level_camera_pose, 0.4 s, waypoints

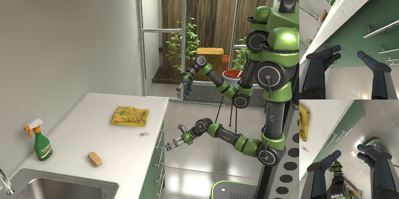R 175 755 1344, -25 95 -19, 76 31 56, 40, tips 0 -29 146, 12 28 147, -12 28 147. L 68 917 1042, -89 36 -29, 10 75 65, 40, tips 0 29 146, 12 -28 146, -12 -28 147. Base. Camera 994, -2 50 87, 100 5 0
R544689586475595481576531556040t500500500i500500500m500500500 L517729510411536471510575565040t500500500i500500500m500500500 B500500500

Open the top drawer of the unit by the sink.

R544689586475595481576531556039t500499500 L517733520401513496511594531040t500501500m500499500
